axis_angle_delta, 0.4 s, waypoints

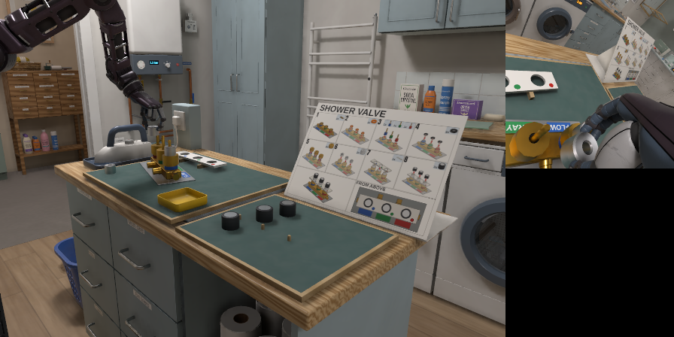R 195 -548 173, 0 0 -100, -50 -86 0, 29, tips 13 18 104, 20 59 105, 6 60 105, -9 36 47, -18 35 43. Base. Camera -1066 -524 372, 93 -26 -27, -27 -96 0

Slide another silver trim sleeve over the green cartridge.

position: 3.4 -2.9 0.9; rotation: 0.05 -0.02 1.00 4.7; gripper: 1.4; thumb: 0.1 1.1 -0.2; index: -0.1 -0.6 -0.1; middle: 0.0 -0.5 -0.1; ring: 0.0 0.0 0.0; little: 0.0 0.0 0.0
base: 0.0 0.0 0.0
